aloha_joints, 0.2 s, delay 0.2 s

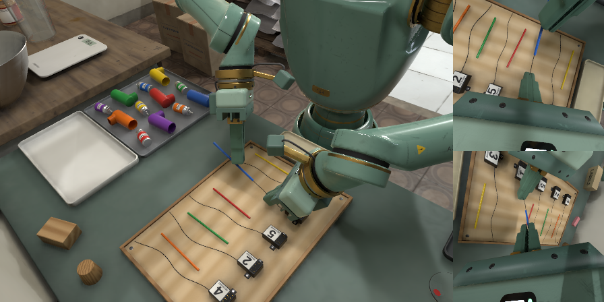R joints 117 1 -96 70 -113 73 -72, 638 105 94, 39 33 -86, 72 47 51, 3. L joints 101 44 -87 79 137 -77 149, 634 179 30, 10 -58 -80, -99 -17 0, 0. Torso joints 193. Camera 919 392 506, -47 -53 -70, -69 72 -8
[1.768, 0.774, -1.524, 1.373, 2.387, -1.337, 2.595, 0.00, 2.034, 0.020, -1.682, 1.221, -1.981, 1.266, -1.258, 0.03, 0.193]

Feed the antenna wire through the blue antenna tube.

[1.777, 0.770, -1.529, 1.369, 2.389, -1.351, 2.610, 0.00, 2.012, -0.034, -1.694, 1.180, -1.997, 1.250, -1.236, 0.00, 0.193]
